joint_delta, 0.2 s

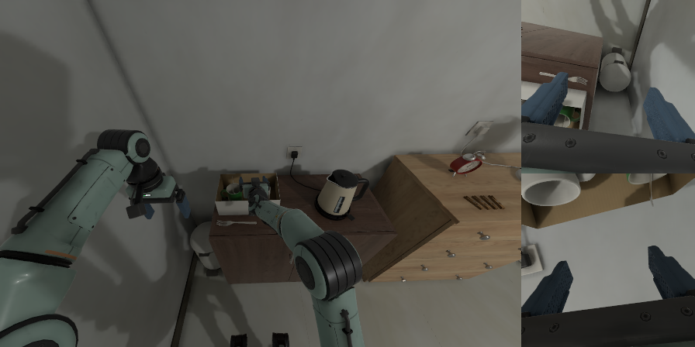R joints -44 37 -27 94 -138 22 145, 588 17 215, 92 13 -37, -11 99 8, 94. L joints -17 3 -4 73 -21 99 7, 327 250 358, 0 0 -100, 0 100 0, 94. Torso joints 288. Camera 38 -3 776, 73 -2 -69, -3 -100 0

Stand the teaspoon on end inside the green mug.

R510492510506497502494500 L500500500502500498500500
